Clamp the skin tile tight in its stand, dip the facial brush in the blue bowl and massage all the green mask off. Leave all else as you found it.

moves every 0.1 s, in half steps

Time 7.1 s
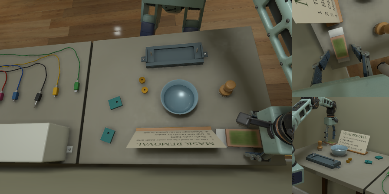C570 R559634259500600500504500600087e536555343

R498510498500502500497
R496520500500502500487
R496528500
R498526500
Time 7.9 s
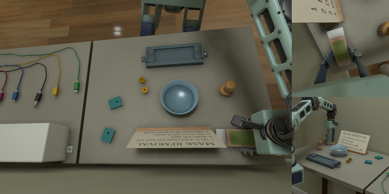C570 R559640259500600500505500600055e536557342

hold
R500502500500500500494
hold
hold
hold
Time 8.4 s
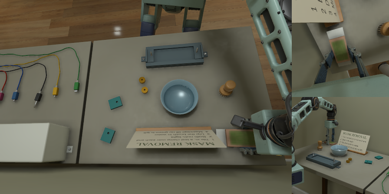C570 R559640259500600500505500600055e536557342

Re512502503
Re519502506
Re521504506
hold
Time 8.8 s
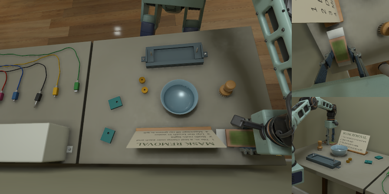C570 R559640259500600500505500600055e539557343

R500492500e512502505
R500476500
R502448500
R500418500
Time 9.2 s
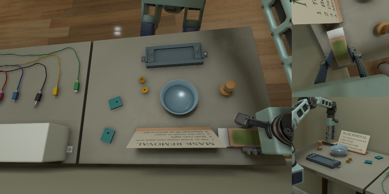C570 R559633259500600500505500600055e540556344

R498402498
R498396500
R498400502
R497406506
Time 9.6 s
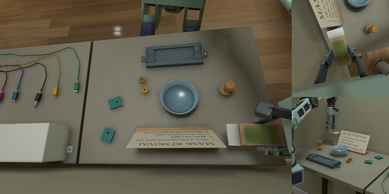C570 R559610259500600500505500600055e537555344

R491424513
R483452528
R478470542
R473478547
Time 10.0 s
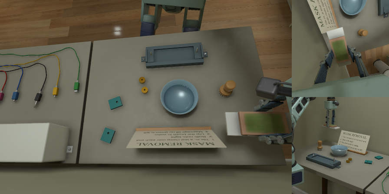C570 R554600266500600500505500600055e536543349

R466494557500498502500
R459510570
R453520582
R449524587502498500500
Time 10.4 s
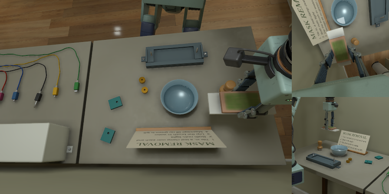C570 R545603281500600499504501600055e535523366

R446524591
R448524593
R448524591
R449524589502498500500
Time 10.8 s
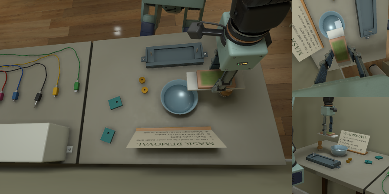C570 R535608299500600499503501600055e529510382

R447522589
R446522591
R447522589502498502500
R447524589
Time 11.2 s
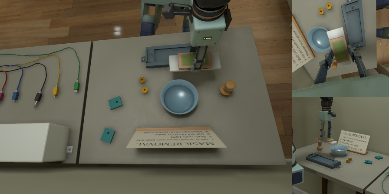C570 R521614320500600499501501600055e521502395

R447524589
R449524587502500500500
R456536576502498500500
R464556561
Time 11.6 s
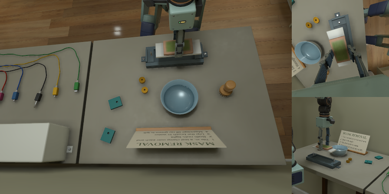C570 R511622338500600499500501600055e512498407

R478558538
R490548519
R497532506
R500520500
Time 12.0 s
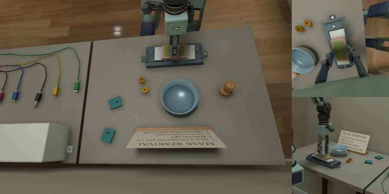C570 R509631342500600500500500600050e514499403

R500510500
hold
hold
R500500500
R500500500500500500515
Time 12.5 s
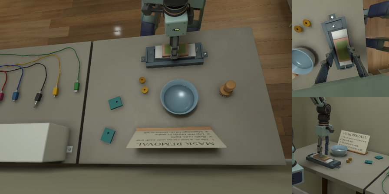C570 R509632342500600500500500600050e514499402

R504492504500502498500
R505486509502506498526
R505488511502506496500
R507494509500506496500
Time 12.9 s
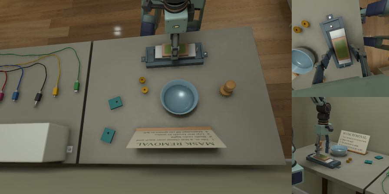C570 R510630343502600501503499600076e513499405

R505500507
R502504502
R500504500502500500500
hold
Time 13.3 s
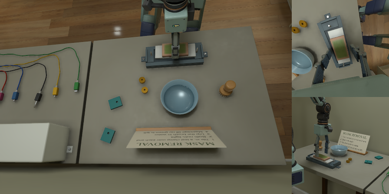C570 R510630344502600501505499600076e513499405

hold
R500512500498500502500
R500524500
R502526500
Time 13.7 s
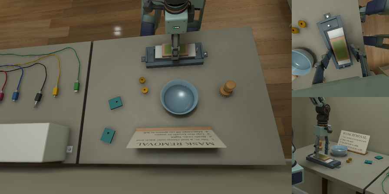C570 R510633344502600500505499600076e514499403

R500520500
R500510502
R500504500
hold
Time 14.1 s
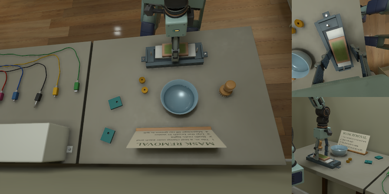C570 R510636344502600500505499600076e515500401

R500500500500500500475
hold
hold
hold
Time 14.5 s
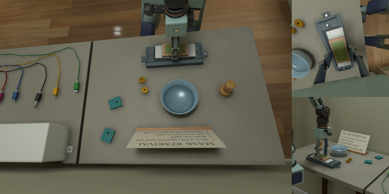C570 R510636344502600500505500600057e515500401

hold
hold
R500500500498500500492
hold
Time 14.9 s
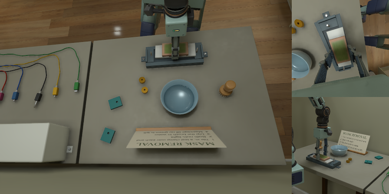C570 R510636344502600500505500600056e515500401

hold
R500502498
hold
hold
